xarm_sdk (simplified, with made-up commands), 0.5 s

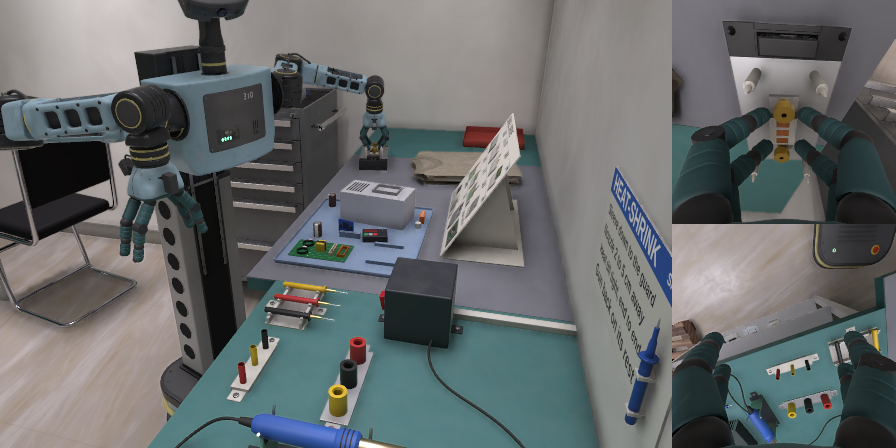R 378 -424 219, 0 0 -100, 0 100 0, 112, tips 19 -66 131, 19 66 131, -19 66 131, -19 -66 131. L 87 682 73, -12 19 -97, -85 -53 0, 26, tips 19 21 132, 19 -21 131, -19 -19 130, -19 19 130. Base. Camera 1098 -873 602, -55 72 -42, 80 60 -2
right.set_servo_cartesian([378.4, -424.0, 218.9, 179.9, -0.1, -180.0])
right.set_gripper_position(850)
right.move_thumb(18.6, -65.9, 131.2)
right.move_index(18.6, 65.7, 131.2)
right.move_middle(-18.6, 65.7, 131.2)
right.move_ring(-18.6, -65.7, 131.2)
left.set_servo_cartesian([87.1, 682.1, 72.8, 179.9, 12.9, -57.7])
left.set_gripper_position(196)
left.move_thumb(19.2, 21.2, 131.6)
left.move_index(18.6, -20.8, 130.9)
left.move_middle(-18.6, -19.0, 130.2)
left.move_ring(-18.6, 19.1, 130.4)
base.move(0.0, 0.0, 0.0)

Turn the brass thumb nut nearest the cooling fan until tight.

right.set_servo_cartesian([378.6, -423.9, 219.4, 179.9, -0.2, -180.0])
left.set_servo_cartesian([85.3, 681.0, 71.6, 179.9, 13.0, -49.9])
left.move_thumb(19.1, 20.7, 131.4)
left.move_index(18.6, -20.3, 130.9)
left.move_middle(-18.6, -20.2, 130.3)
left.move_ring(-18.6, 20.9, 130.9)
